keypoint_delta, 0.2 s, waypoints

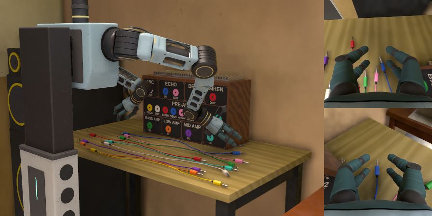R 306 441 1710, 82 57 0, 0 0 -100, 37, tips 19 -24 132, 19 28 132, -19 29 132, -19 -29 132. L -202 405 2051, -53 66 54, 72 1 70, 36, tips 19 24 131, 19 -28 132, -19 -28 132, -19 28 132. Base. Camera 511, 0 18 98, 100 0 0

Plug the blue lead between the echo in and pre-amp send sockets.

R504507501499500492500500513t500504499i500494499m500494499r500506499 L523521518469505469498506472t500496499i500506499m500506499r500494499 B500500500
